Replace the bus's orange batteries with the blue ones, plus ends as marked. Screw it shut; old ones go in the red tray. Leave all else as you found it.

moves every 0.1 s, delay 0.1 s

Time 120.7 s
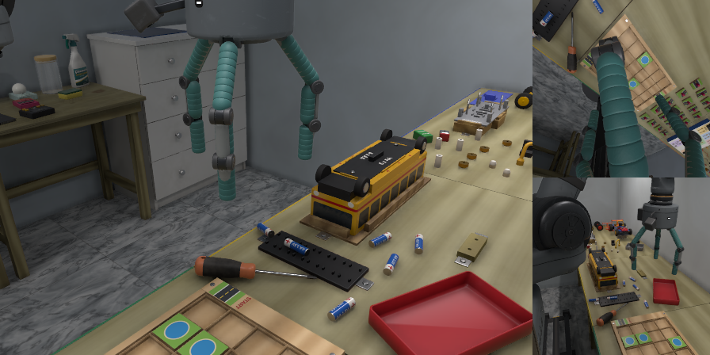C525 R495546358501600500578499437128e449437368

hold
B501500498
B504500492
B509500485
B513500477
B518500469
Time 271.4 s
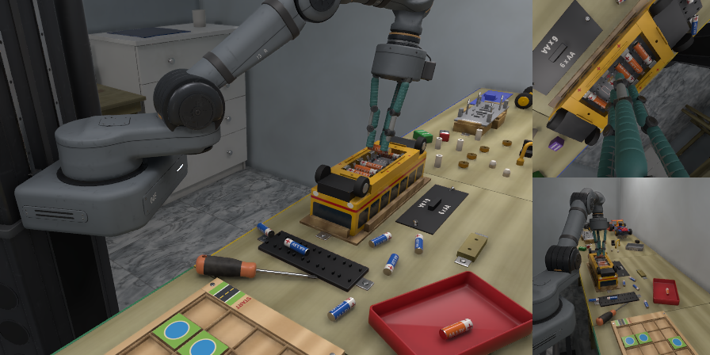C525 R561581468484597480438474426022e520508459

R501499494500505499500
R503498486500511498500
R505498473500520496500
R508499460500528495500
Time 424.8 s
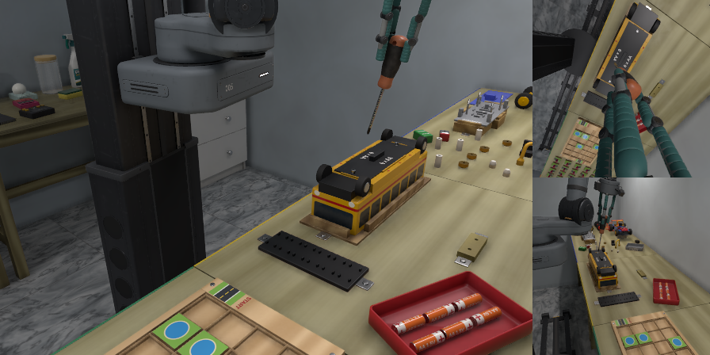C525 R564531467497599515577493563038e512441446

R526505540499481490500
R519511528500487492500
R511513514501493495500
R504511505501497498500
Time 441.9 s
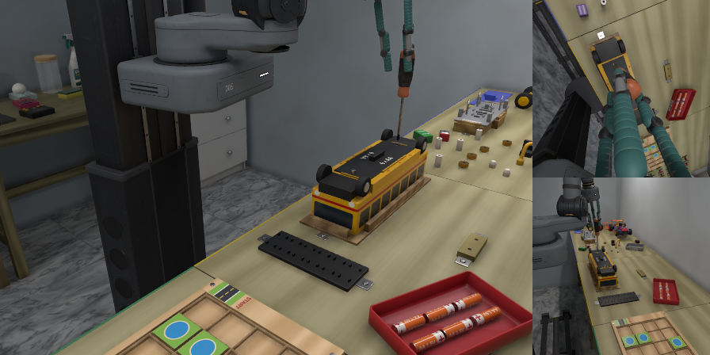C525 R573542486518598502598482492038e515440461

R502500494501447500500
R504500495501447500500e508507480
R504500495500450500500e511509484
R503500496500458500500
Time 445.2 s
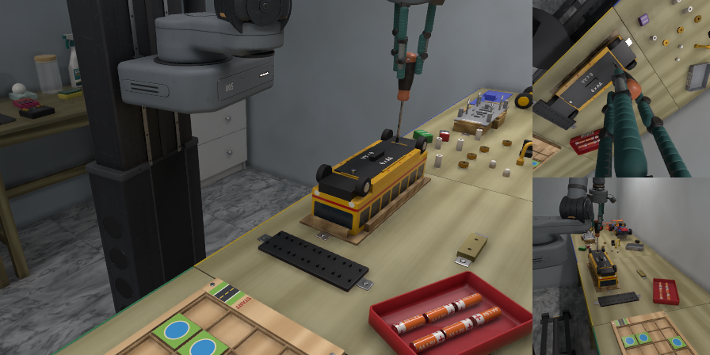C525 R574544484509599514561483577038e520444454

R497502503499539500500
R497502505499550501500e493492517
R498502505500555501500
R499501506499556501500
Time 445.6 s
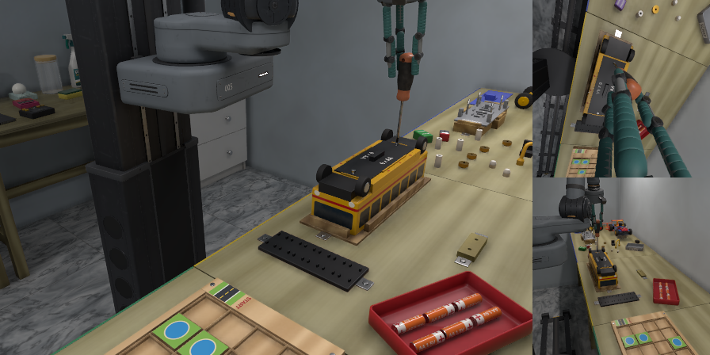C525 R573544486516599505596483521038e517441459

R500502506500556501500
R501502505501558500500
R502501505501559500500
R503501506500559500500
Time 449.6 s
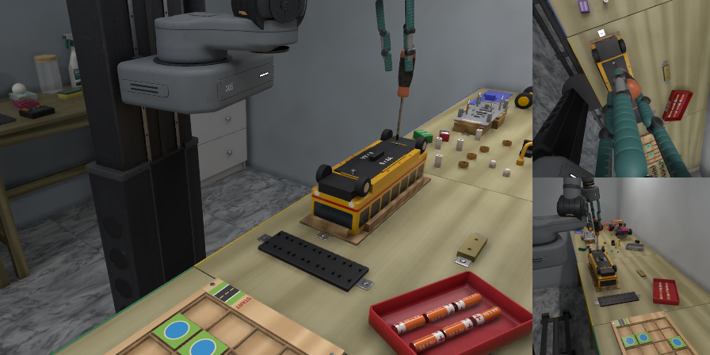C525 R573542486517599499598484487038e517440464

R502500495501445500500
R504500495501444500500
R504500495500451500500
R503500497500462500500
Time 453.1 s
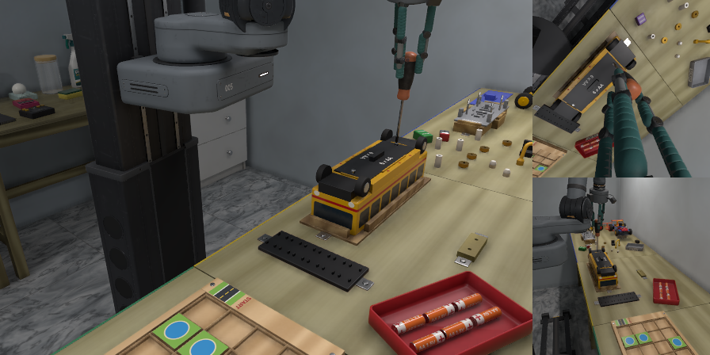C525 R574543483510598516565481574038e520443454

R497504505499548501500e492494515
R498504505500552501500e494495519
R498503507500553501500
R499502507500555500500
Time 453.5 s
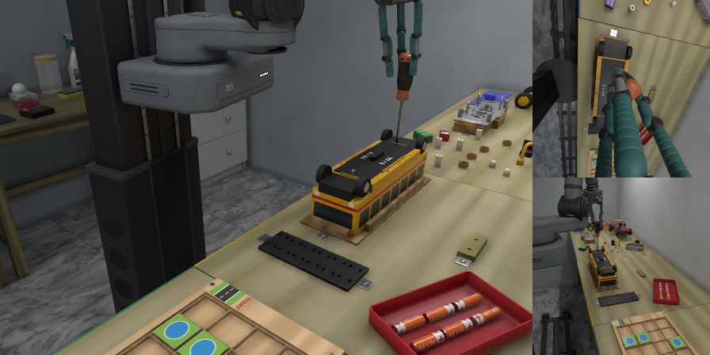C525 R573544486518598503598482505038e516440462

R500502507501557500500
R502502507501559500500
R504502507501559500500
R505502506501559499500
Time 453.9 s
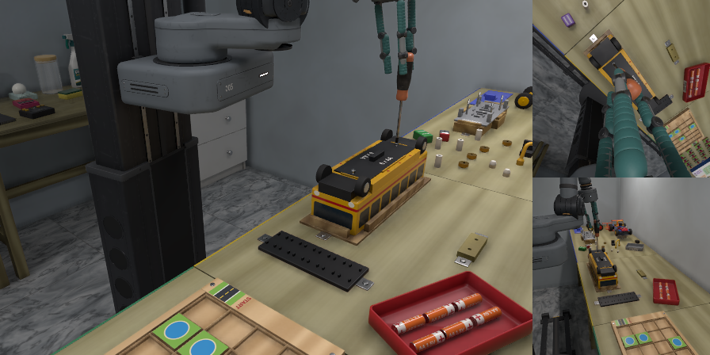C525 R573544489514598488568482429038e520441473

R506501504501558499500
R507501503501558499500
R507501502501558499500
R507501500500558499500
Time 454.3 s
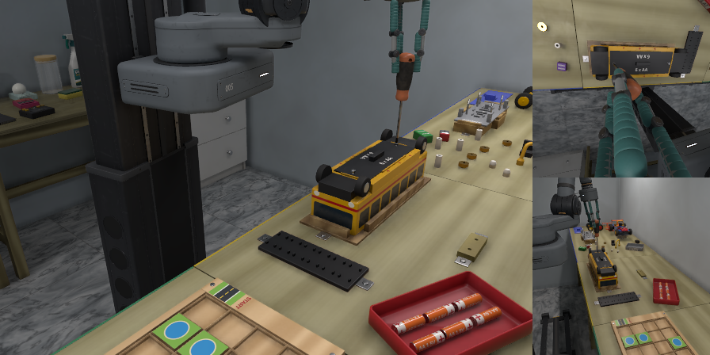C525 R576544490500598482489482402038e530444481

R507501499500558498500
R506501497500558498500
R506501496500558498500
R505501494500559499500
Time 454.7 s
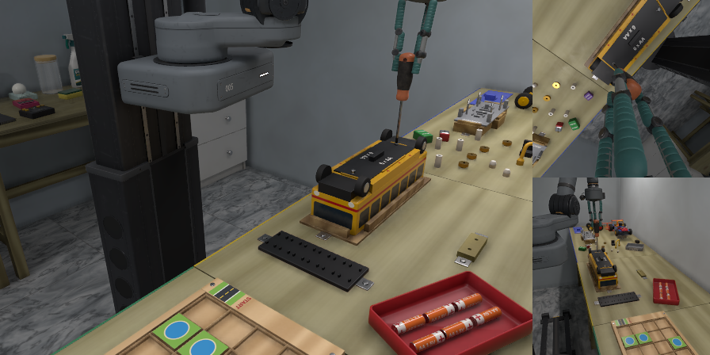C525 R579544489488598486425482437038e537447482

R504501494500559499500
R502501493500558499500
R500501493499558499500
R499501495499550500500
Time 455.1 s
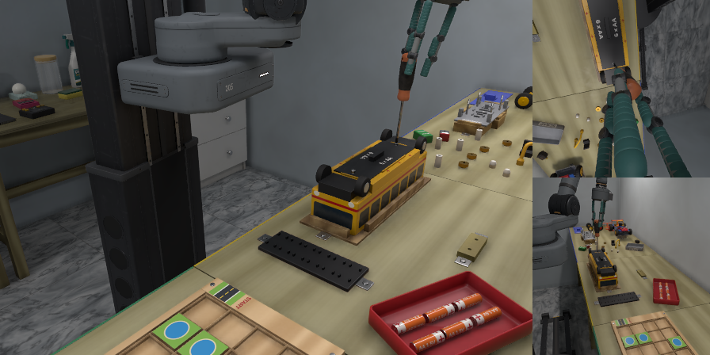C525 R580544486482598503405482527038e540448476

R499501496499538500500
R500499498500522500500
R500496500500507500500
R501494502500492500500
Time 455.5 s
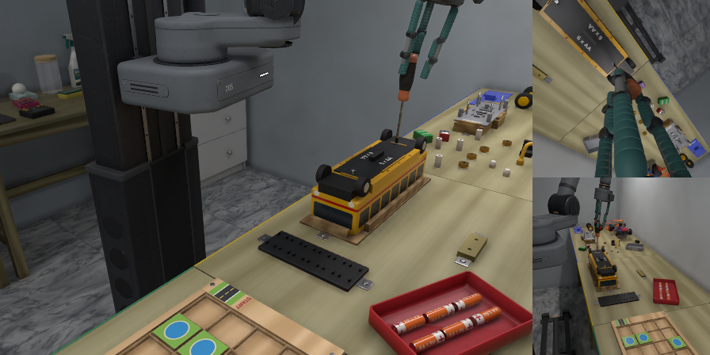C525 R579544484484598509422482560038e538447473

R501494503500479500500
R501496504500465500500
R501499505500452500500
R500500506500445500500
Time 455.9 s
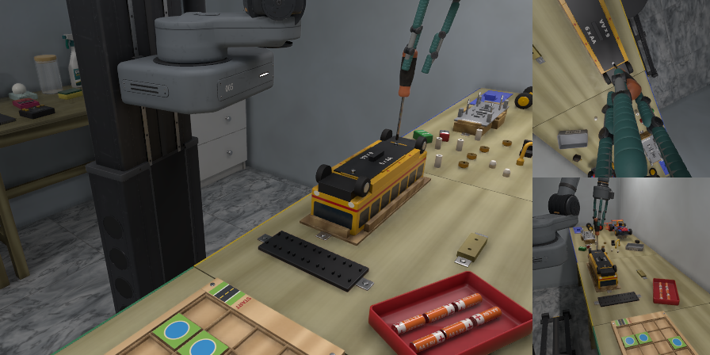C525 R580542486482598500403482516038e540448477

R499500507501443500500
R497500507501442500500
R495500505501442500500
R494499504501442500500
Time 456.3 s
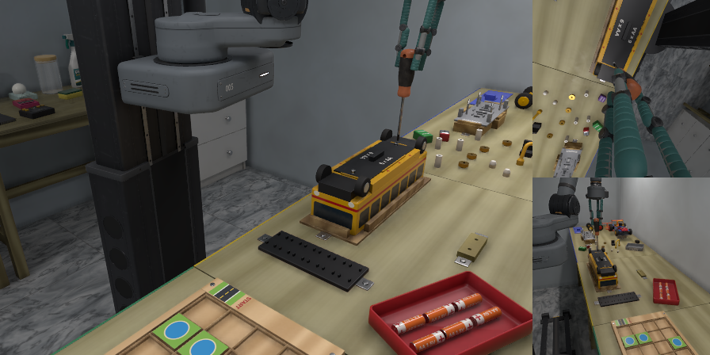C525 R579542489487598488419482445038e538448481

R494499503500443501500
R493499502500443501500
R493500500500442501500
R493500498501442501500
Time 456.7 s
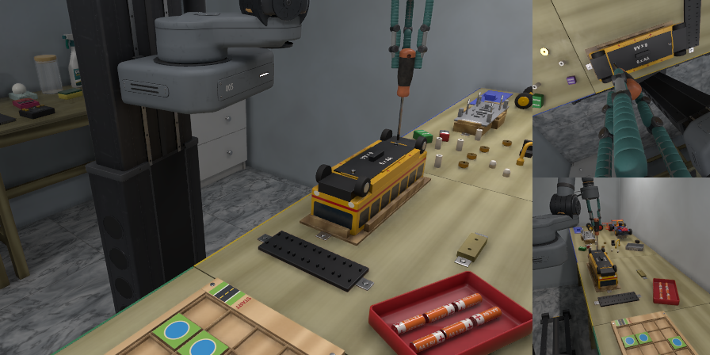C525 R576542490503598482500482402038e527443480

R493500497501443501500
R494500496501443501500
R495499495500442501500
R496499494500442501500
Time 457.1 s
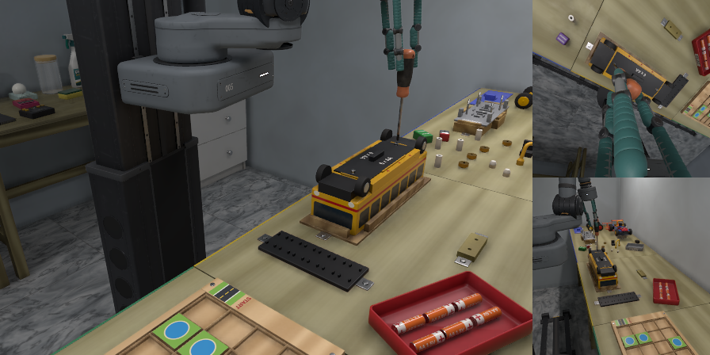C525 R573542489516598491574482436038e518440470

R497500493500442501500
R499500492501443501500
R501500493501445501500
R503500493501444500500
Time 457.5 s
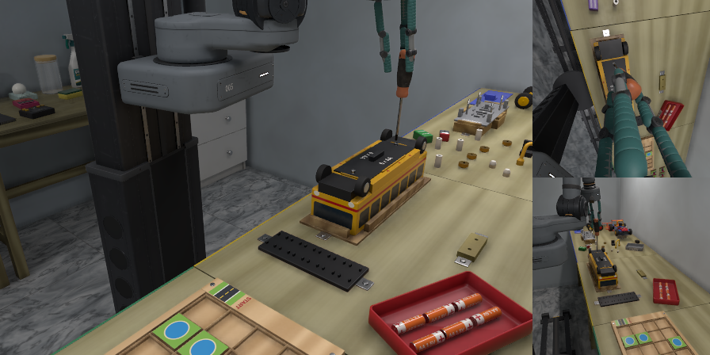C525 R573542486518598503598482503038e515440462

R504500494500442500500e509509475
R504500495500448500500e511511478
R502500496501459500500
R502499499501474499500
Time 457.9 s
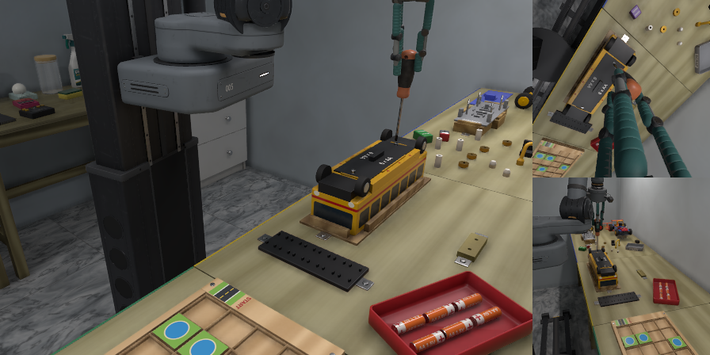C525 R574542483510598514568483571038e518443453

R502500501500488499500
hold
hold
hold
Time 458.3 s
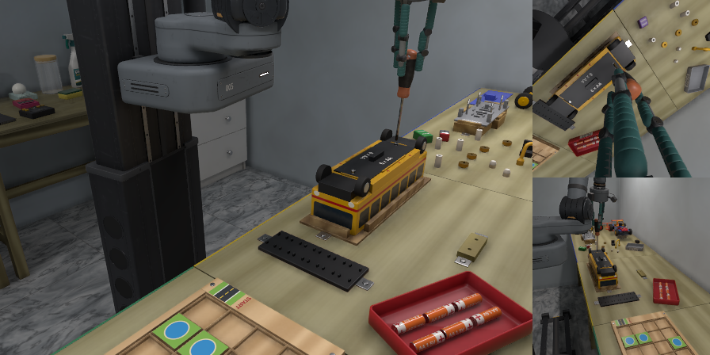C525 R575542483508598516555482581038e520444452

hold
hold
hold
hold
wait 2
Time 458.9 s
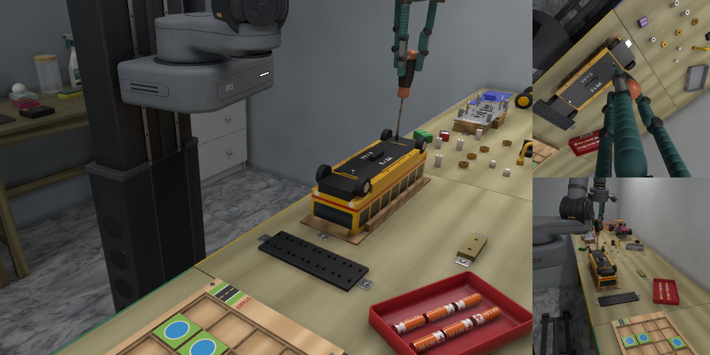C525 R575542483508598516555482581038e520444452

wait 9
R499502500
R499504500501500500500
R499505500
R499505499500502500500
R498504500500512500500
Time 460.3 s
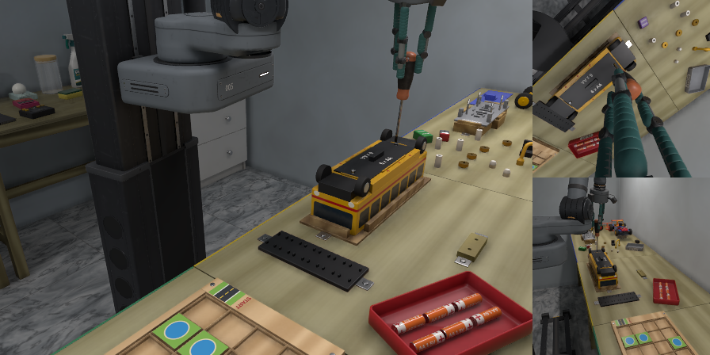C525 R574543483508598517556481581038e520444452

R497504502499525500500
R497504504499539501500e492493512
R498504505499550501500e492490522
R499504506499555501500e493491532
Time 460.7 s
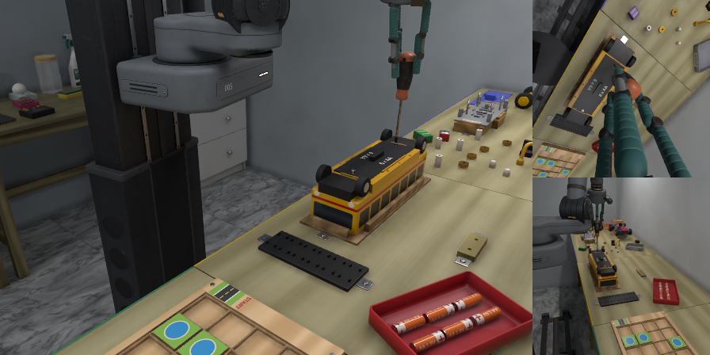C525 R573544484514598514580480557038e517442453

R498503508499556500500e496494534
R498502508499557500500e501498531
R500502507501558500500e507501529
R503502506502559500500
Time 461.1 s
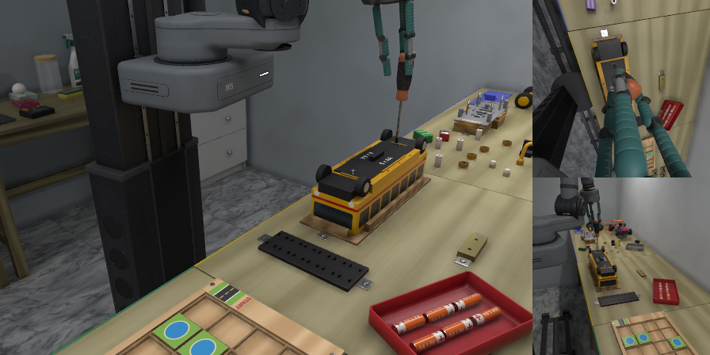C525 R573544487519598496594480471038e516439470

R504502506501559500500
R505501506500558500500
R506501505500558500500
R506501502501558499500
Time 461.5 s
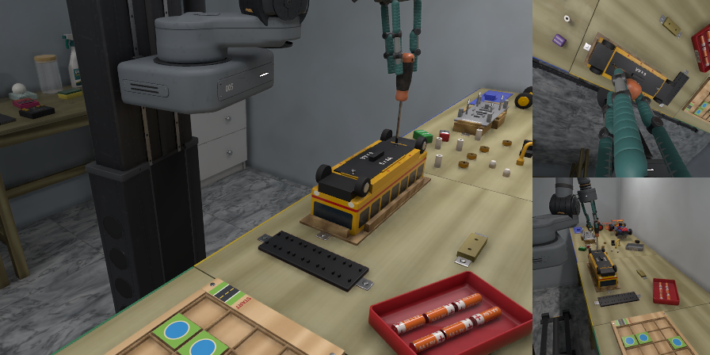C525 R574544489511598484547481414038e522441479

R507501501501558498500
R507501499500558498500
R507501499500559498500
R506501497500558498500
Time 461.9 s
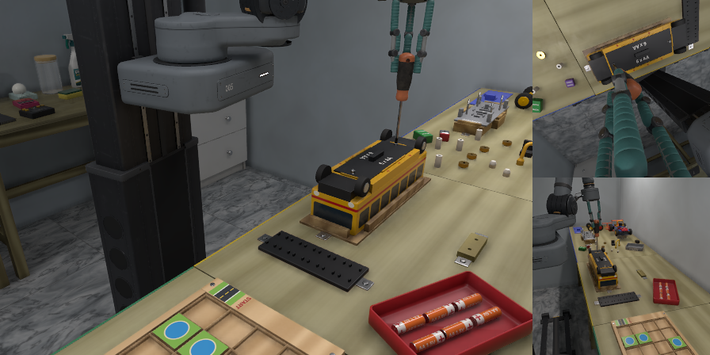C525 R577544490495598481465481409038e533445485

R506501495500558499500
R505501494500558499500
R503501494500558499500
R501501494499558498500
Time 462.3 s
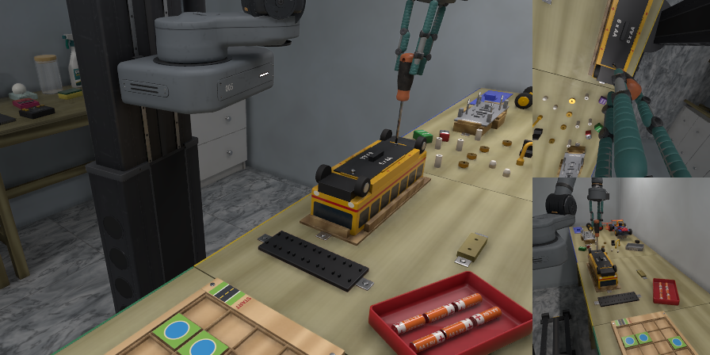C525 R579545488482598492407480468038e540449482

R500501494499558499500
R500501495499549499500
R500501496499536500500
R500498498500519500500
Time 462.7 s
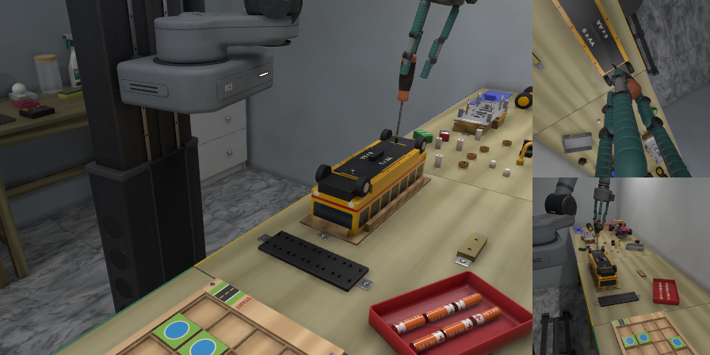C525 R579545485483598508416481551038e539448476

R500495500500503499500
R501494502500488499500
R501495503500477500500
R501497504500463500500
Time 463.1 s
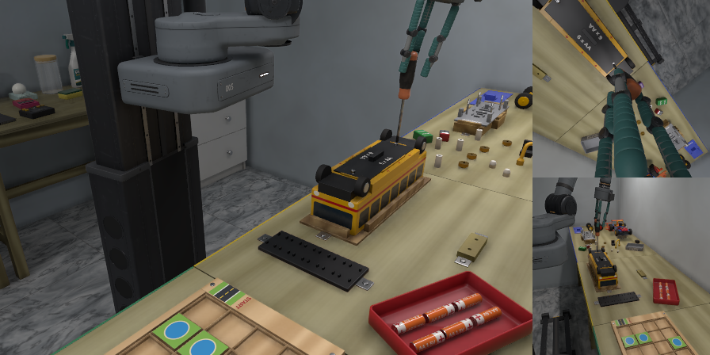C525 R579543485484598508418482554038e538447476

R501499506500450500500
R500500507500444500500
R498500507500442500500
R496500506501442500500
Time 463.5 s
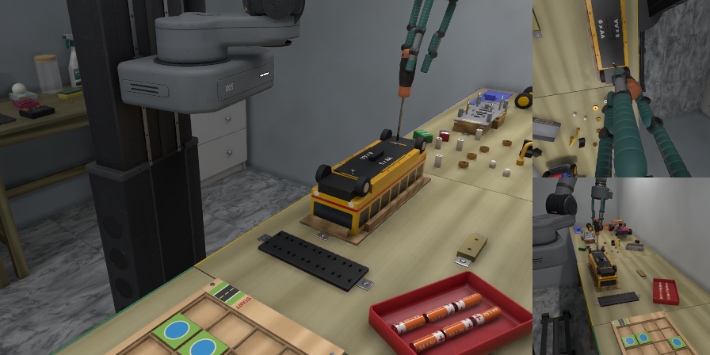C525 R580542487482598495402482491038e539448481

R495499505501442501500
R495499504500442501500
R494500503500443500500
R493500501501442500500
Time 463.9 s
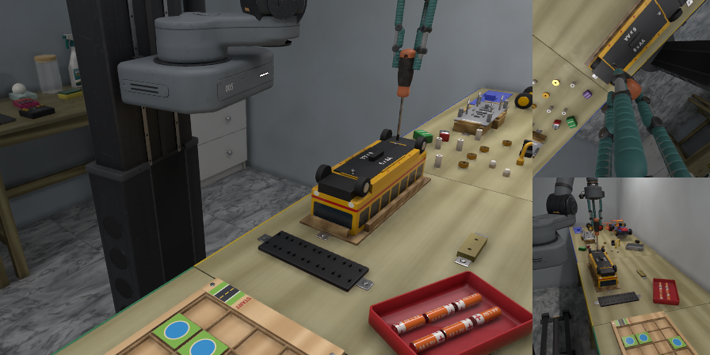C525 R578542490494598482453481414038e531445484

R492499500501443501500
R493499498500443501500
R494500497500443501500
R494500496500443501500
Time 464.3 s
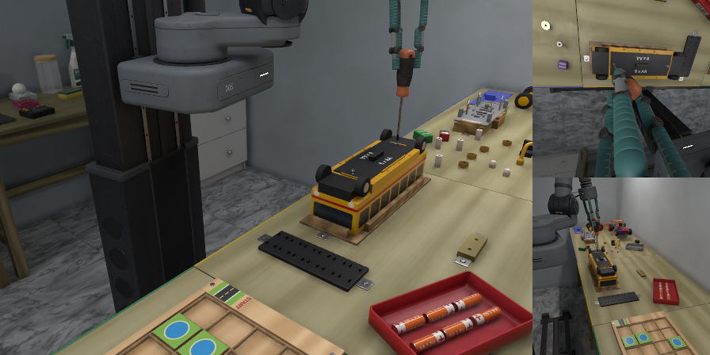C525 R575542490508598483525481405038e523441480

R495499494501442501500
R496499493501442501500
R498500493500442501500
R499500493500443501500
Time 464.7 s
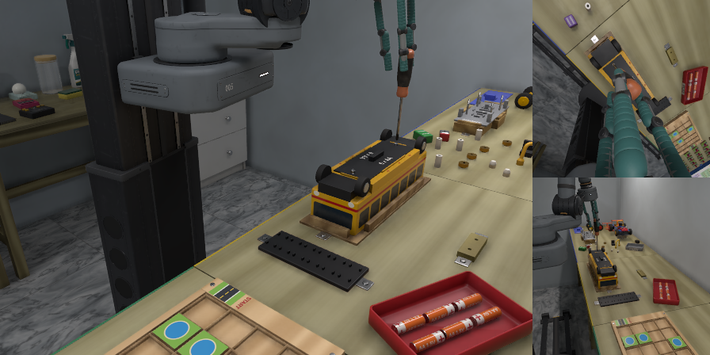C525 R573542488519598495588481457038e515439469

R500500493500445501500
R503500493500444500500e507504474
R504500494501443500500e512509473
R503500495501450500500e513510479
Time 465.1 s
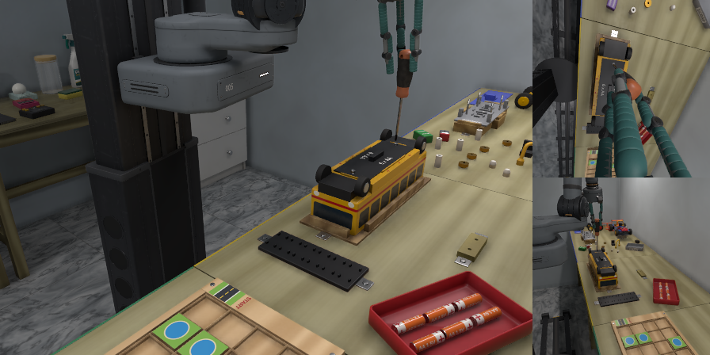C525 R573542485516598509591481536038e515440458

R503500497501462500500
R502500500500477500500
R501500501500491500500
hold
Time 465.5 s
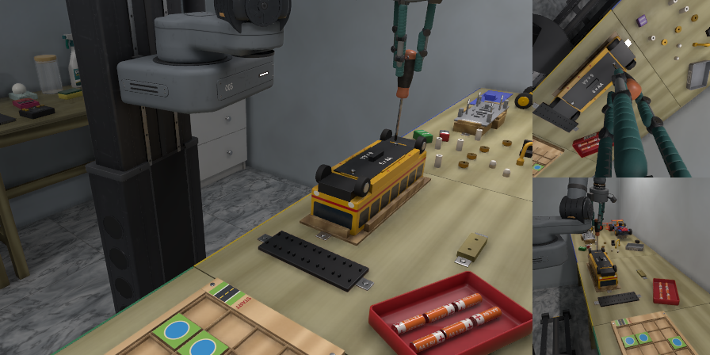C525 R574542483508598517556482581038e520443452

hold
hold
hold
hold
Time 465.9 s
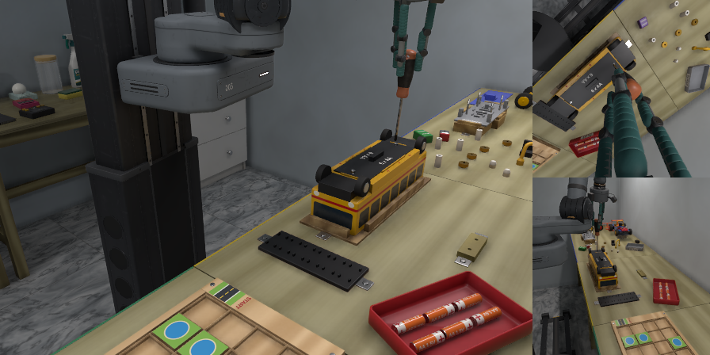C525 R574542483508598517556481581038e520443452

hold
hold
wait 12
R501502500
R502504500501500499500
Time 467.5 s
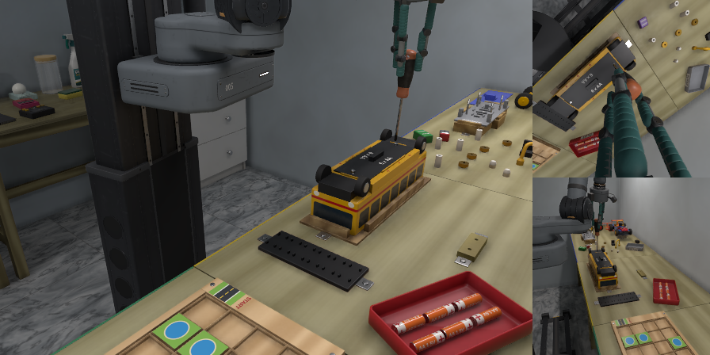C525 R574543483508598517556481581038e520443452

R501505500
R499505500501502500500
R499503500500512500500
R498503503500525500500
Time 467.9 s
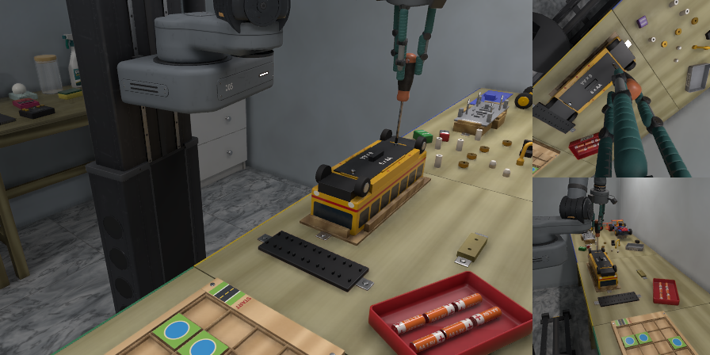C525 R574544483510598517561480576038e520443452

R497501504500540500500e489492513
R497501505500551500500e487489526
R498501507500555500500e490492531
R499501508499554500500e495496530
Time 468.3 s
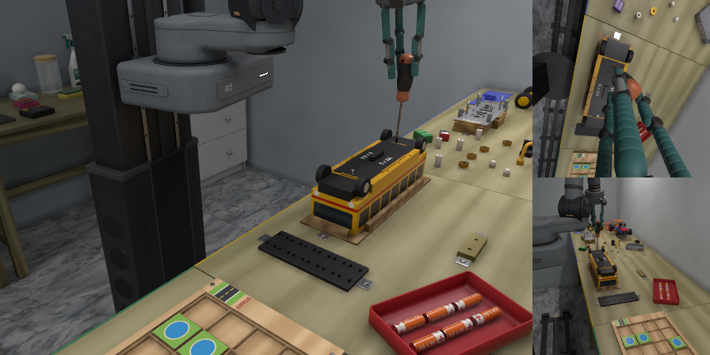C525 R573544485519598506596480520038e514439461

R500501507500555500500
R501501507501557500500
R503501507501559499500
R504501507501559499500
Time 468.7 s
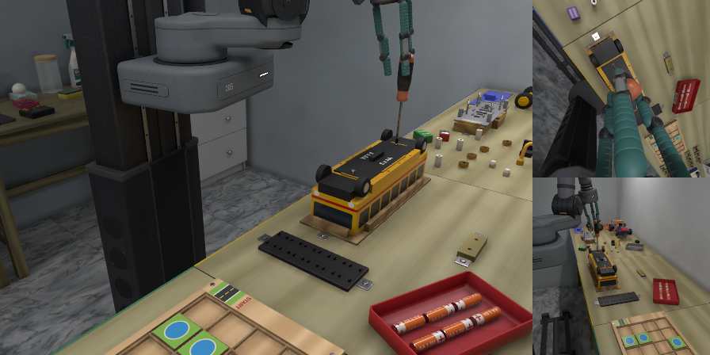C525 R573545488518598491585480451038e516439471

R505501505501558499500
R506501504502558499500
R506501502501559498500
R507501501501559498500
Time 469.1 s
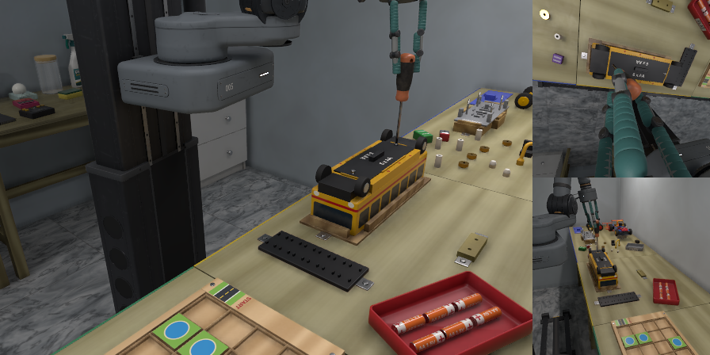C525 R576545490503598479506479402038e527443484

R507501500501558498500
R507501498500558498500
R506501497500558498500
R506501496500558498500
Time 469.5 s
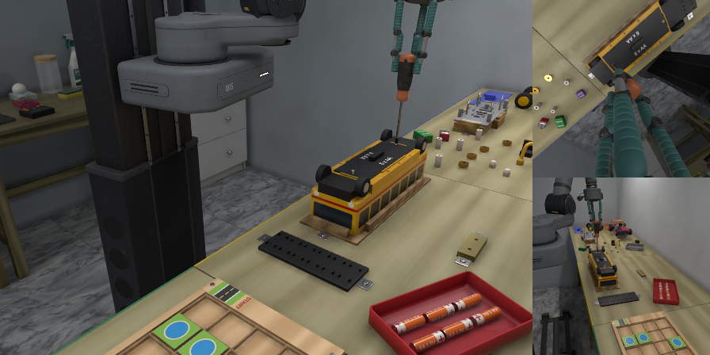C525 R578545489487598484429479432038e537448486

R504501494500558498500
R503501494500558499500
R502501493500558499500
R500501494500557499500
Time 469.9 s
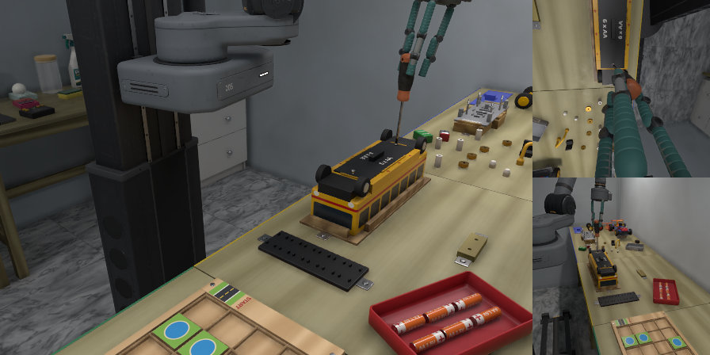C525 R580545486480598499403480510038e541449480

R499501495499549499500
R499501497499537500500
R500498499500519500500
R501495500500503500500
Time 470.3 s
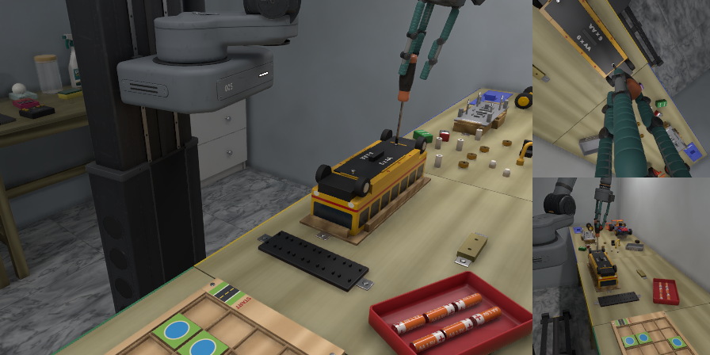C525 R579545484483598509422480559038e539448477

R501494502500489500500
R501495502500477500500
R501497504501462500500
R501499506501450500500
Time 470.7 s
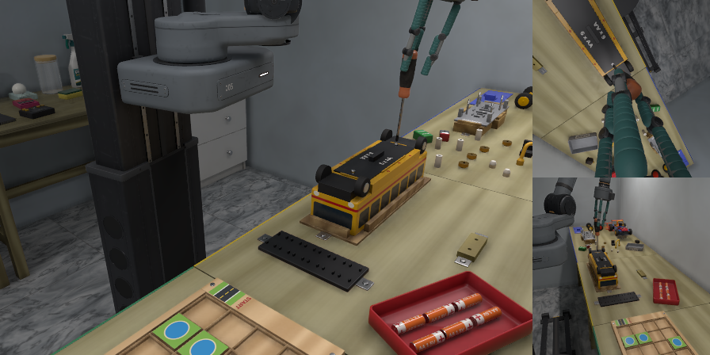C525 R580543485481598505410481539038e539448478

R500500507500444500500
R498500507500443500500
R497500506501442500500
R495499505501442500500
